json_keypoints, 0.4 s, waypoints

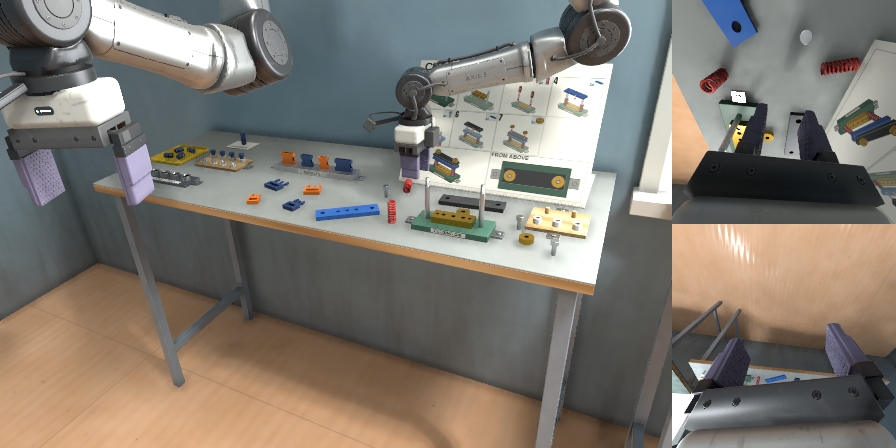R 547 -257 1118, 0 0 -100, 0 -100 0, 94. L -62 53 888, 0 0 -100, -92 40 0, 40. Base. Camera 968 80 1304, -87 -18 -47, -16 98 -8
{"right": {"points": [546.7, -256.8, 1238.4, 546.6, -199.8, 1118.4, 546.7, -313.8, 1118.4]}, "left": {"points": [-62.0, 53.3, 1008.1, -89.2, 65.0, 888.1, -34.4, 41.0, 888.2]}, "base": [0.0, 0.0, 0.000]}

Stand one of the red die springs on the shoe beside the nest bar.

{"left": {"points": [-85.1, 42.1, 1013.9, -103.4, 66.2, 894.0, -66.7, 18.9, 893.8]}, "base": [0.1, 0.0, 0.000]}
